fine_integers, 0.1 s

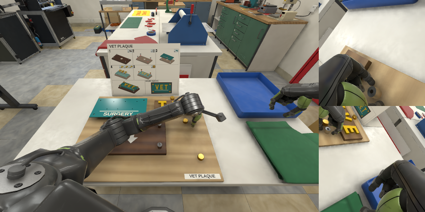R 590 -247 174, 1 0 -100, 52 85 0, 17, tips 15 24 124, 16 70 126, 6 43 74, -10 40 66, -21 39 60. L 536 35 29, 0 1 -100, -99 10 0, 17, tips 15 -24 125, 15 -70 125, 7 -43 74, -10 -40 66, -21 -39 60. Base. Camera 99 31 530, 65 29 -70, 40 -92 0
58988,-24706,17421,8471,30185,32,1742,1513,2440,12418,1550,7020,12578,619,4343,7400,-997,4023,6602,-2117,3906,5957,53574,3503,2890,-21003,23313,53,1740,1541,-2423,12459,1539,-6999,12509,657,-4325,7397,-992,-4001,6636,-2105,-3942,5975,0,0,0

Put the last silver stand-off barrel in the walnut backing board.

58990,-24709,17420,8471,30189,38,1764,1517,2457,12417,1509,7027,12578,610,4354,7423,-1003,3983,6577,-2091,3897,5962,53525,3470,2883,-21004,23317,67,1294,1545,-2930,12457,1539,-6599,12509,654,-4334,7416,-1000,-4009,6577,-2077,-3944,5991,2,3,-1
